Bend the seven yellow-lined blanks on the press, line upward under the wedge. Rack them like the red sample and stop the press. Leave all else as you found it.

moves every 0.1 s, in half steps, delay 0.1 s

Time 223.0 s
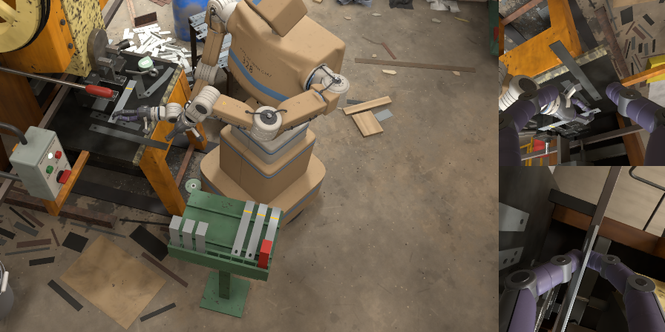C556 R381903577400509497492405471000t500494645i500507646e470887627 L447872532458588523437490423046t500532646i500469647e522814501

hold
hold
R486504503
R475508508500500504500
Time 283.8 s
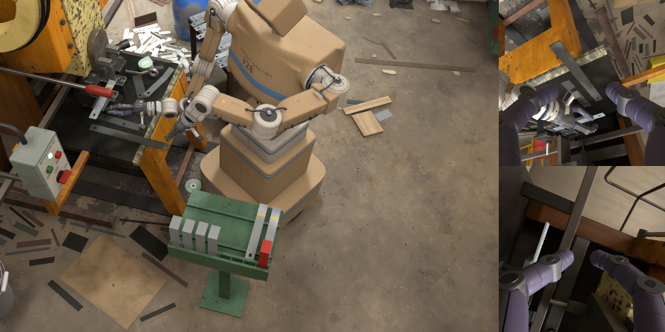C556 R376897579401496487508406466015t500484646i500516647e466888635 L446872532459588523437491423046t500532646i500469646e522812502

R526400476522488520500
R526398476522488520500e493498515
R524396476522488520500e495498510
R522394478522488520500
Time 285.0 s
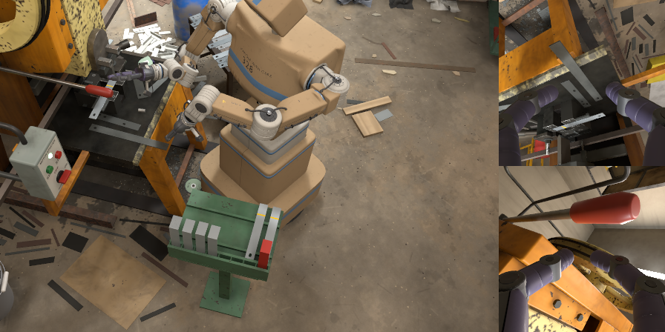C556 R393829560418472450557449435015t500484646i500516647e448881641 L446872532459588523437491423046t500532646i500469646e522812502

R469458444524486518500e443454485
R468476452519488515500
R471488462515490511500
R476498476508494505500
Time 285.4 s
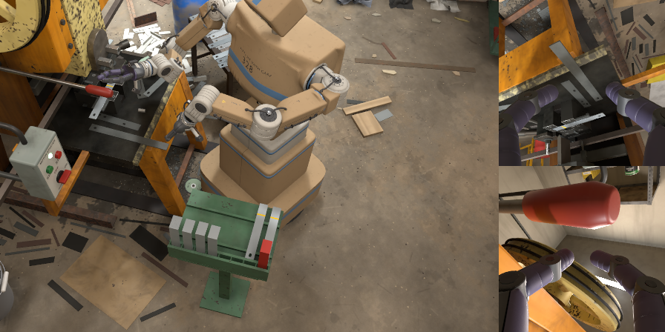C556 R388820549426470439568468434015t500484646i500516647e435871640 L446872532459588523437491423046t500532646i500469646e522812502

R485502487
R490504495502498500500
hold
hold
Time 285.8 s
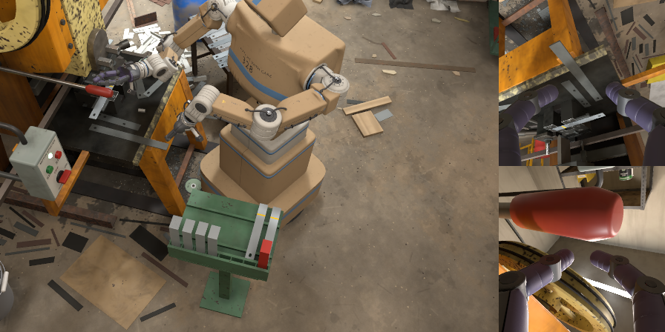C556 R386819546428471437570471434015t500484646i500516647e432868641 L446872532459588523437491423046t500532646i500469646e522812501

hold
R496504500
hold
hold
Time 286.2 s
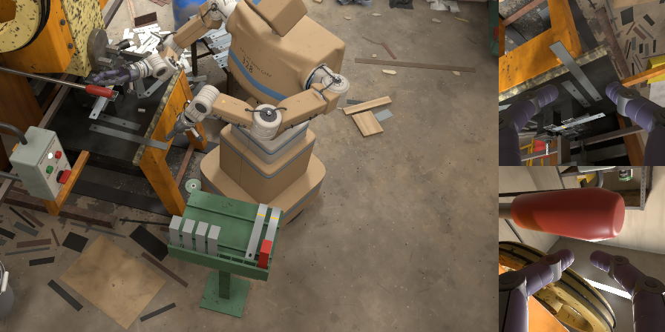C556 R386819546428471437570471435015t500484646i500516647e432868641 L446872532459588523437491423046t500532646i500469646e522812502

hold
hold
R494510500t500495500i500505500
R494518500t500489500i500510500
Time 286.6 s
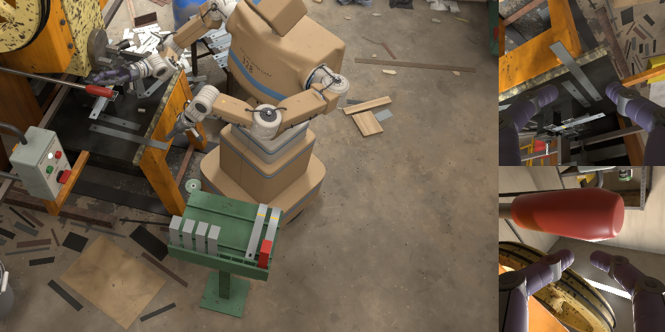C556 R386819546428471437570471435015t500484646i500516647e432868641 L446872532459588523437491423046t500532646i500469646e522812502

R494532500
R494544500
R492558503
R492564503
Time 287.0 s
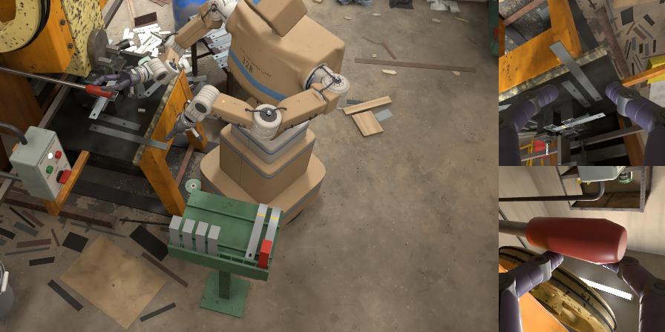C556 R386826546428471437570471435035t500474646i500525647e434870642 L446872532459588523437491423046t500532646i500469646e522812502

R492570501t500499500
R492562497
R492546497
R494532496t500497501
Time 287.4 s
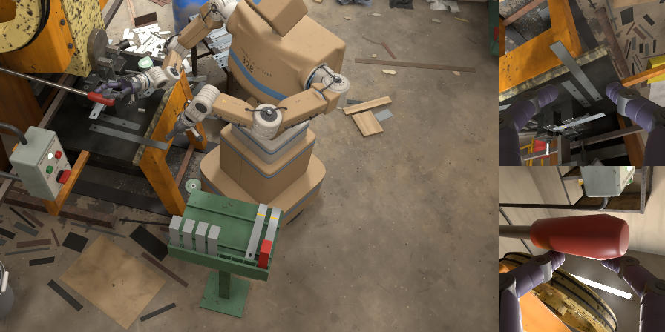C556 R385836547428470437570471435034t500475645i500526647e437873645 L446872532459588523437490423046t500532646i500469646e522812502

R496514496
R496498496
R498472496t500497501
R500452500500500496500t500496501
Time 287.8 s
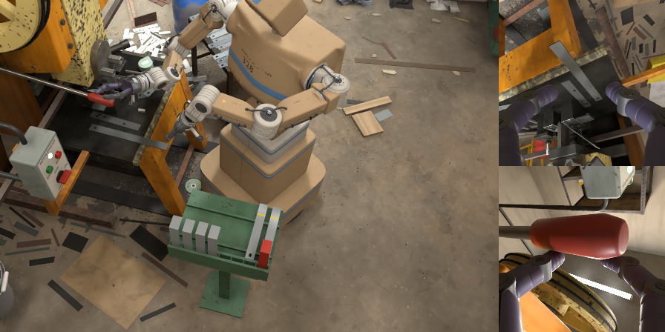C556 R385836547428470437570471434034t500475646i500526647e438874645 L446872532459588523437491423046t500532646i500469646e522812502

R509444511496502494500
R520450524491504491500e505504467
R534472543485508485500e529522464
R537500557480514481500t500501500
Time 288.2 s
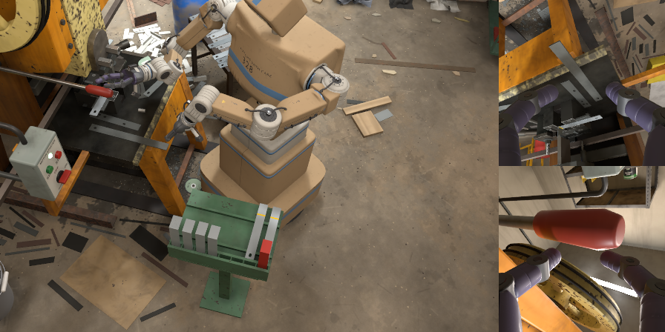C556 R389824550426471440567465434038t500471646i500526647e436872642 L446872532459588523437491423046t500532646i500469646e522812502

R527538562476516478500t500502500
R515566559474518476500
R498590546474520476500
R485604537474520478500
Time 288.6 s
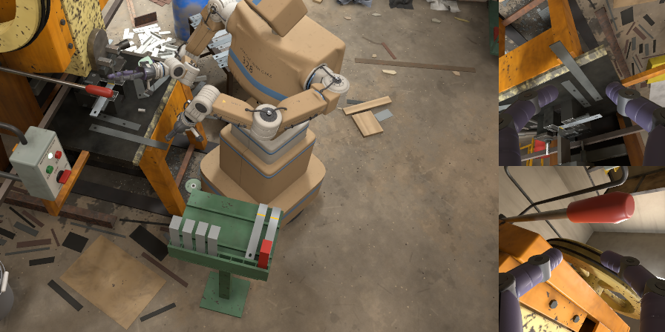C556 R395833563415475453552445435036t500473646i500526647e448881640 L446872532459588523437491423046t500532646i500469646e522812502

R474610530476518478500
R470612526476518478500
R472610522476516480500e557518479
R472612522476516478500e556516477
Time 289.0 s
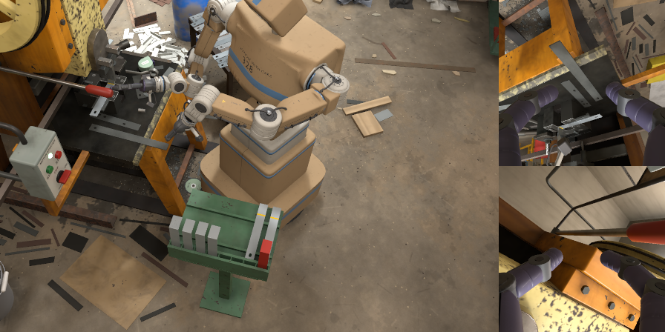C556 R390855569407481469534427441036t500473646i500526647e459886642 L446872532459588523437491423046t500532646i500469646e522812502

R470614524478516478500
R470612524478516478500
R470612524478516478500
R470608522478516478500
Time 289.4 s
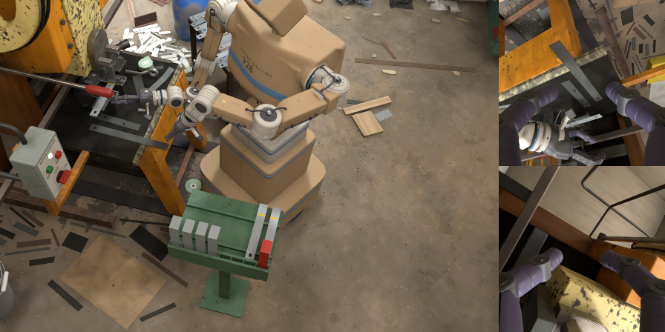C556 R384879575402492482516414452036t500473646i500526647e468889639 L446872532459588523437490423046t500532646i500469646e522812502

R466606523478516478500
R462602523478514480500
R456590524483512483500e488494473
R453572520489508487500e480492480
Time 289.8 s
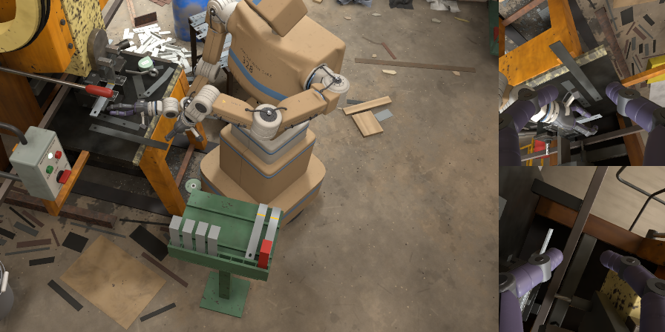C556 R377900580400504493499406465036t500473646i500526647e471888632 L446872532459588523437490423046t500532646i500469646e522812502

R459546515493504491500
R475526508
R486514505
R492508501500500498500
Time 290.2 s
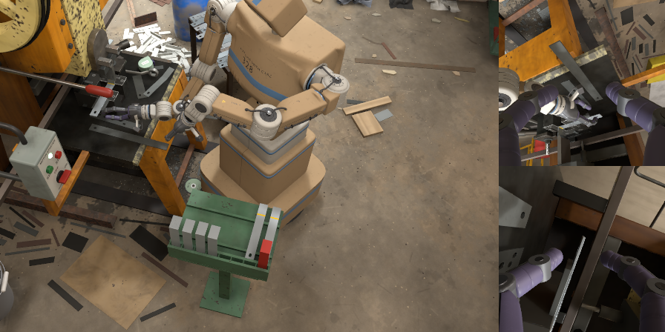C556 R370909583400508496494405470036t500473646i500526647e467887629 L446872532459588523437490423046t500532646i500469646e522812502

R496504500
hold
hold
hold
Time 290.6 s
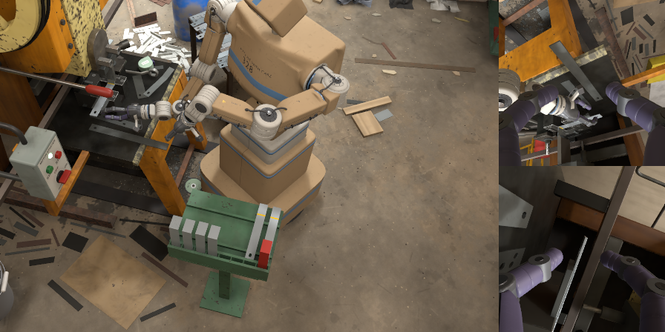C556 R370909583400509496493405470036t500473646i500526647e467887629 L446872532459588523437491423046t500532646i500469646e522812502

hold
R486504503502502500500t500506500i500495500
R474504506
R465506509502502500500t500506500i500495500
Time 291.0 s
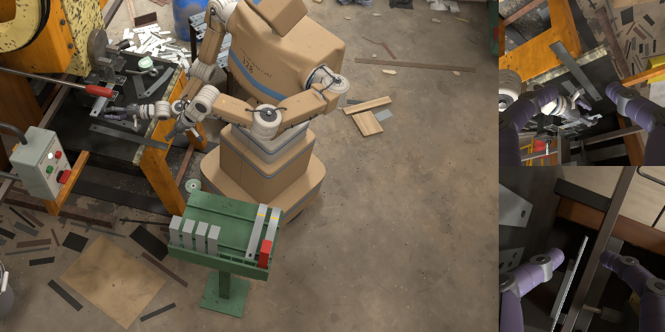C556 R368909584400509497493405469031t500476646i500524647e466887629 L446872532459588523437491423046t500532646i500469646e522812502

R461508511502502500500t500506500i500495500
R461506509t500506500i500495500
R469504509t500506500i500495500
R478504506t500506500i500495500
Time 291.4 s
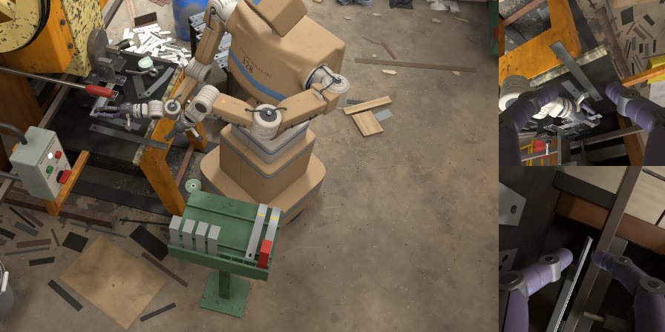C556 R361909586400508498493405468017t500484646i500518647e462885627 L446872532459588523437491423046t500532646i500469646e522812502

R486504503t500506500i500495500
Rt500506500i500495500
Rt500506500i500494500
Rt500505500i500494500
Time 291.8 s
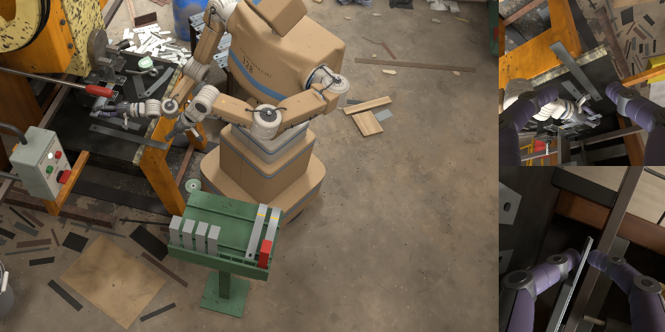C556 R359909587400509498493405468005t500491647i500512647e460884627 L446872532459588523437491423046t500532646i500469646e522812502

Rt500500499i500494500
Rt500507497i500491496
Rt500519490i500476486
Rt500529482i500464474
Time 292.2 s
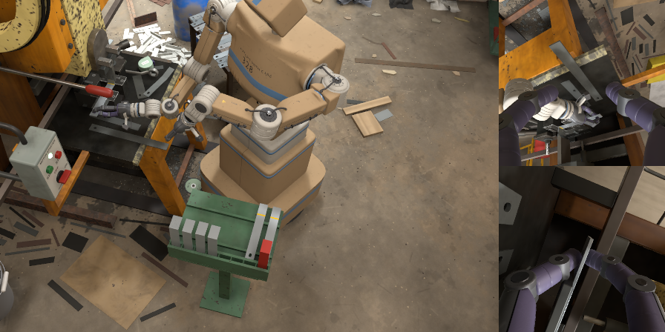C556 R359909587400509498493405468000t500492647i500509647e460884627 L446872532459588523437491423046t500532646i500469646e522812502

Rt500530480i500461471
Rt500530480
hold
hold
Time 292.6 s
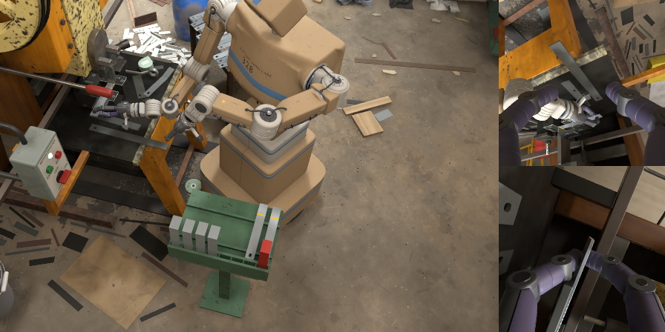C556 R359909587400509498493405469000t500494646i500508646e460884627 L446872532459588523437491423046t500532646i500469646e522812502

R500502498510502497500 Lt500498499i500501500
R502502496518502495500 Lt500491498i500512498
R507500493514502495500 Lt500495500i500504500
R516500495 Lt500491498i500513497
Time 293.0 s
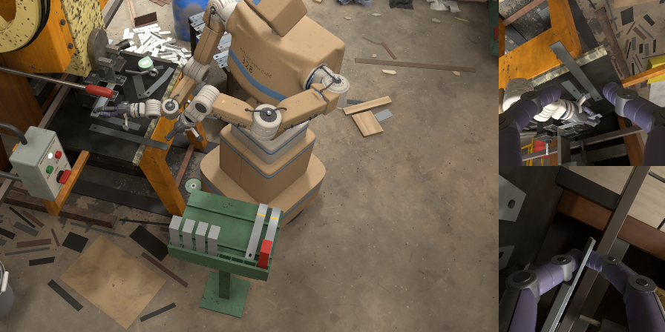C556 R360909586401511499491407463000t500494646i500508646e460884627 L446872532459588523437491423040t500529646i500472646e522812502

R534500493502504500500 Lt500501501i500498501
R553496488502504500500
R574494478504502500500
R586494473504500502500
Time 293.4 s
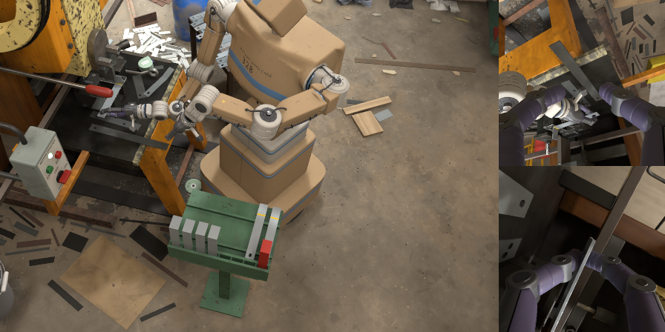C556 R369908584401512501489409461000t500494646i500508646e464886626 L446872532459588523437491423034t500526646i500475646e522812502

R588494467508494503500
R579494462512486505500
R565496459516480505500e528508518
R553498458519472507500e514506527
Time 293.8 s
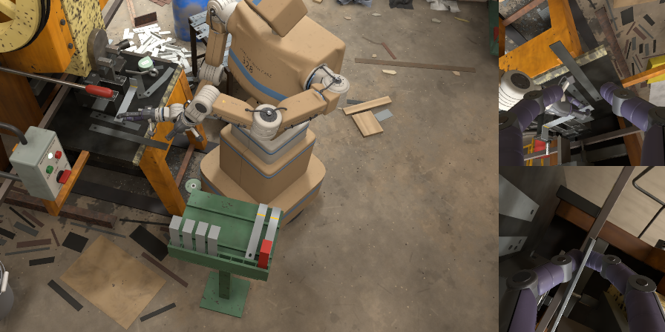C556 R387906576401509495494411455000t500494646i500508646e475888627 L446872532459588523436491423035t500526646i500474647e522812502

R541498459521468506500e507506536 L496500494498502502500
R535496457521466506500e501506536 L497494488496504506500
R535496455523466508500e493506535 L500488476495508510500
R533496457521466508500 L501480464491512515500
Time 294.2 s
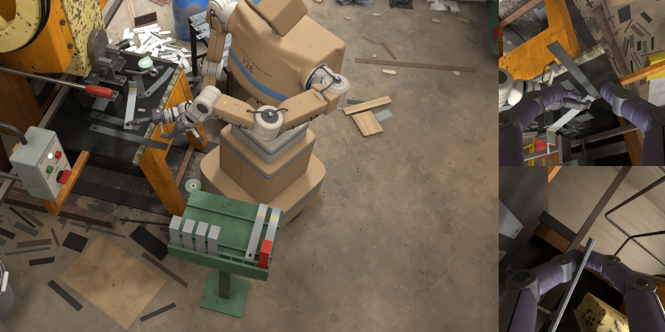C556 R397904567404507474510419443000t500494646i500508646e476890635 L447871531457587522435487425035t500526646i500474647e523812500

R533496459521466506500 L504472452487516519500
R533496459521466506500 L506466443484520523500
R533496457523466506500 L507464439484522525500
R531496457521466506500 L507462437484522527500
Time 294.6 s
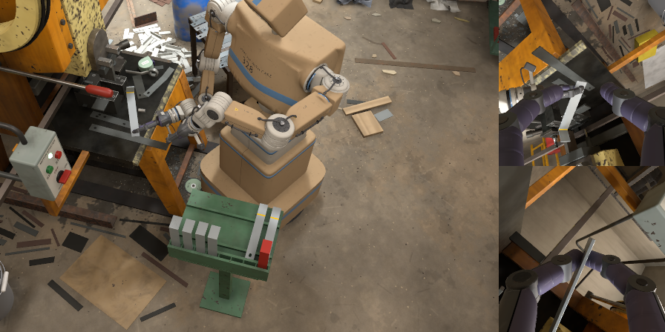C556 R404903557412508452529429436000t500494646i500508646e472890643 L448864520446582520430470436035t500526646i500474647e531811491

R531494457521466508500 L507460435482522530500
R533494455521466508500 L507462435482522528500
R532492453519466509500 L507462435484522527500
R532492449519464509500 L507462435484524527500
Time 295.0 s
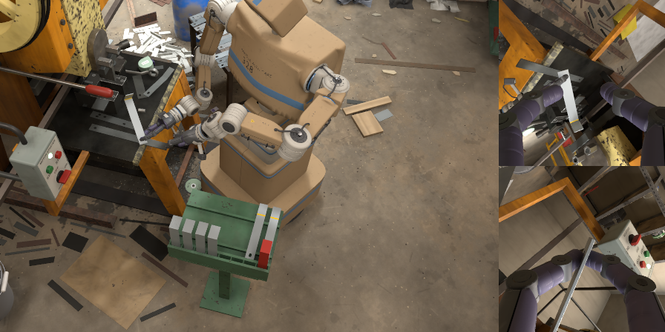C556 R412901547426512434548441436000t500494646i500508646e466888648 L450855506434572520429448452035t500526646i500474647e543811481

R536492447517464511500 L507462435482524528500
R536490445515466511500 L507462435482522528500
R535486441515464511500 L507462435484522527500
R535484439513464511500 L507464435484522527500
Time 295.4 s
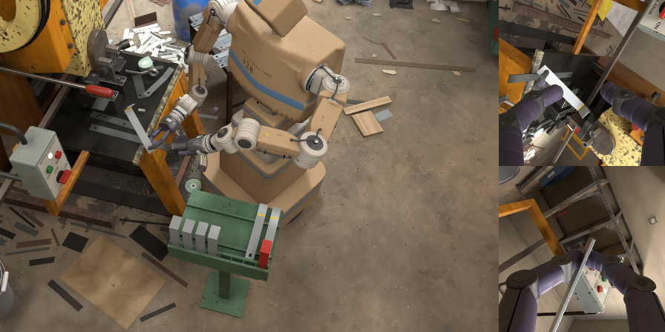C556 R421899535444516419568452444000t500494646i500508646e458886649 L452846493424560524435429472035t500526646i500474647e555812475

R537484435511462513500e457480463 L507464435482520528500
R539484431509462513500e458478455 L505466439484520527500
R538480429509464513500e464476447 L504470450488518523500
R540478425507462513500 L503476458489514519500
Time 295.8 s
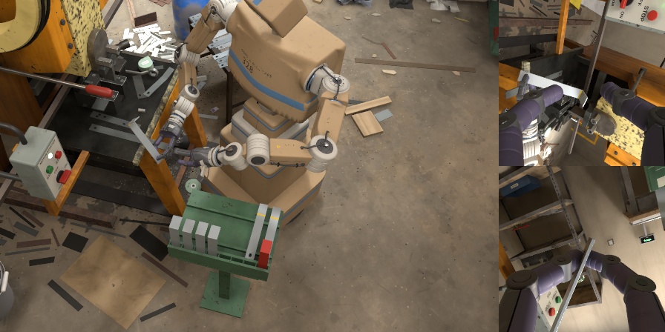C556 R430895520466518408585463461000t500494646i500508646e448881644 L454838480417548529448415490035t500526646i500474647e562812473

R540478425505462514500 L502484472491510513500
R540476423503462514500 L499492482494506506500
R542474418503462514500
R544474418503462514500
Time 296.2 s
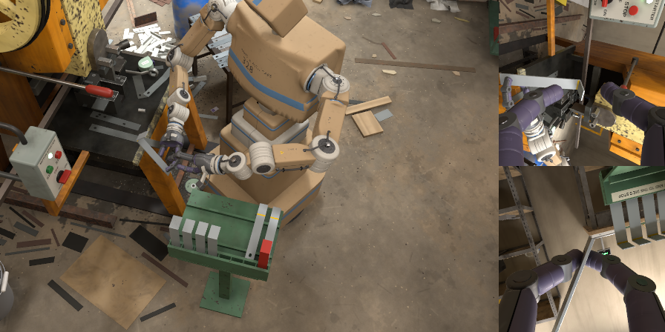C556 R439891506486519403594473481000t500494646i500508646e442875632 L455834475416543532454411498035t500526646i500474647e564812472

R542476420503464514500
R538474423503466514500
R533478435503470512500
R526482448503476508500
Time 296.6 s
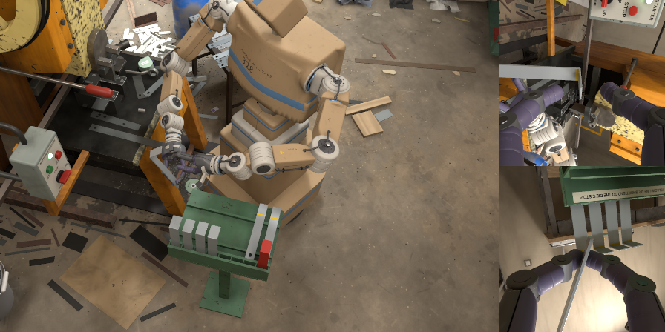C556 R450885487513522403598484509000t500495646i500508646e439866615 L455834474415543532454411498035t500526646i500474647e564812473

R517488465502482506500
R510492477500490504500
R503498490500496502500
hold
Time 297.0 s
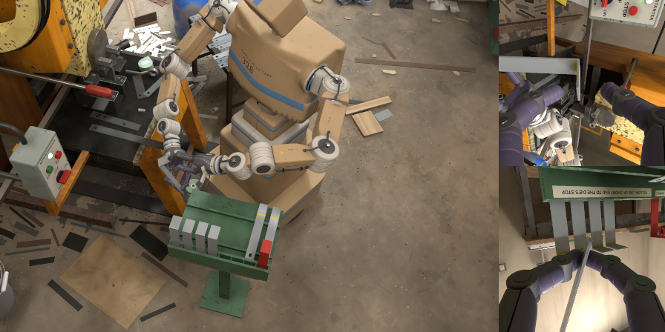C556 R454882480523523405597487520000t500495646i500508646e439859604 L455834474416543532454411498035t500526646i500474647e564812473

hold
hold
hold
R496500500
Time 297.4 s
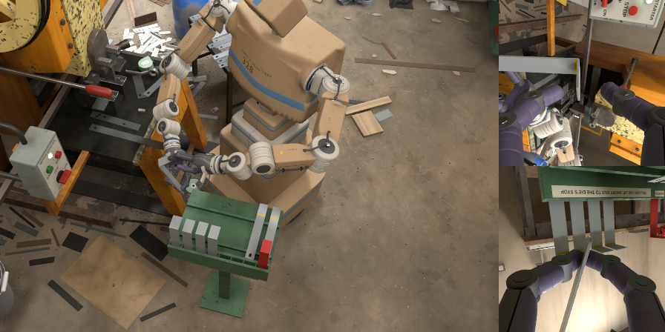C556 R454882480523523405597488520000t500495646i500508646e440859604 L455834474416543532454411498035t500526646i500474647e564812473

hold
hold
hold
hold
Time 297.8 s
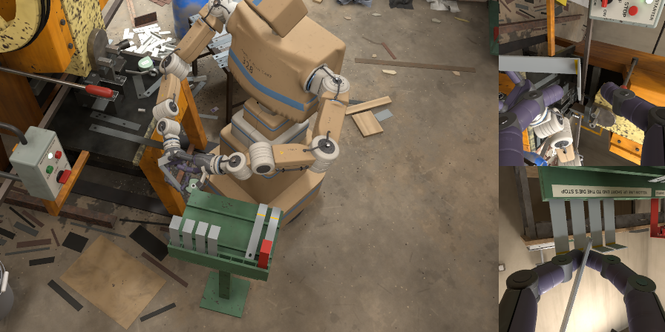C556 R454882480523523405597488520000t500495646i500508646e440858604 L455834474416543532454411498035t500526646i500474647e564812473

hold
hold
hold
hold
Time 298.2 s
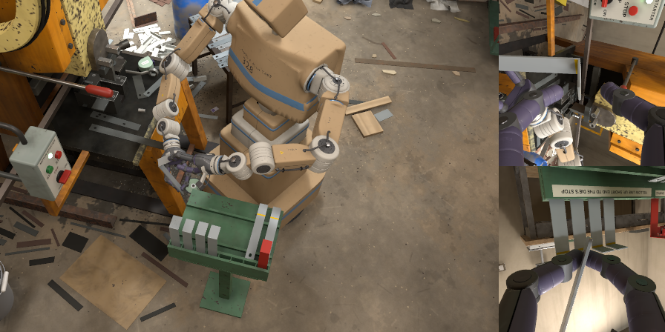C556 R454882480523523405597488520000t500495646i500508646e440858604 L455834474416543532454411498035t500526646i500474647e564812473

L487510507500502502500t500495500i500505500
L477516514
R498502500 L465524519500502504500t500495500i500505500
L460526521t500495500i500505500
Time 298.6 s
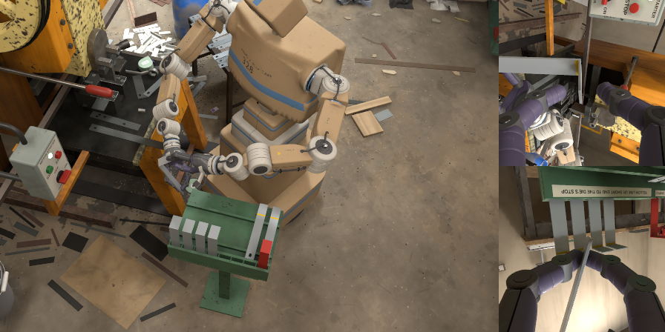C556 R454882480523523405597488520000t500495646i500508646e440858604 L452836476415542533455410499027t500522646i500478647e562813473

L461524519t500495500i500505500
L467518515t500495500i500505500
L477512510t500495500i500505500
L484508503t500495500i500505500
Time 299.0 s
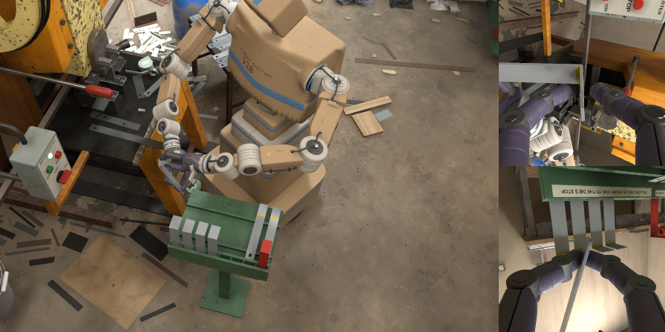C556 R454882480523523405597488520000t500495646i500508646e440858604 L445840480415540534457410499016t500516646i500483647e556815475

Lt500495500i500505500
Lt500495500i500505500
L496502500t500495500i500505500
Lt500495500i500505500
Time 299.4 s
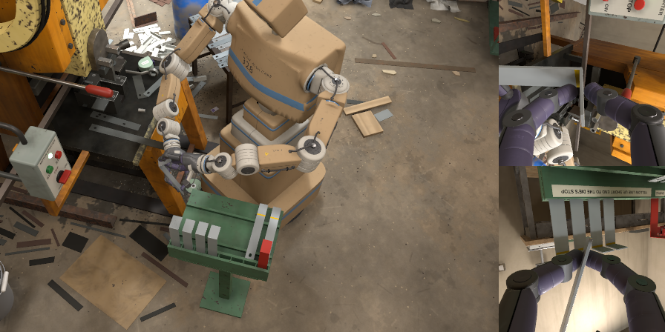C556 R454882480523523405597488520000t500495646i500508646e440858604 L444841480415540534457410499004t500510646i500489647e555816475

Lt500499500i500505500
Lt500498499i500502499
Lt500488494i500517491
Lt500476486i500531480
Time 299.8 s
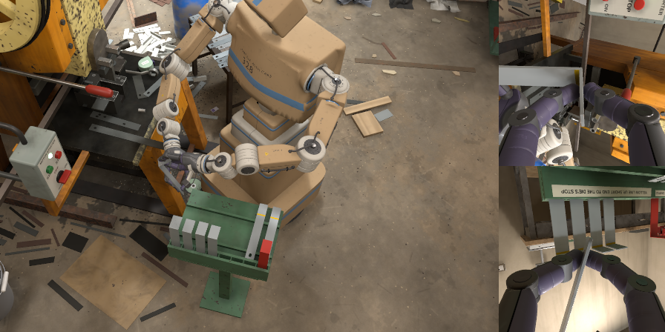C556 R454882480523523405597488520000t500495646i500508646e440858604 L444841480415540534457410499000t500508646i500492647e555816475

Lt500470480i500539470
Lt500472481i500539471
hold
Lt500473482
